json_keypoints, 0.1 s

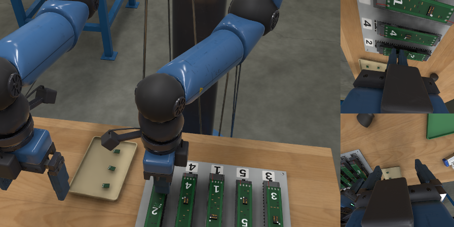R 613 -177 991, 0 0 -100, 0 -100 0, 94. L 517 25 917, 0 0 -100, 100 6 0, 9. Camera 931 129 1519, -70 -15 -70, -20 98 -1
{"right": {"points": [613.1, -176.9, 1110.6, 613.1, -119.9, 990.6, 613.0, -233.9, 990.6]}, "left": {"points": [517.1, 24.8, 1036.6, 531.4, 25.9, 916.5, 502.5, 24.2, 916.6]}}

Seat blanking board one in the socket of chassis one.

{"right": {"points": [613.1, -176.6, 1110.5, 613.1, -119.6, 990.5, 613.1, -233.6, 990.5]}, "left": {"points": [516.6, 25.2, 1040.3, 526.5, 26.0, 920.3, 506.5, 24.8, 920.4]}}
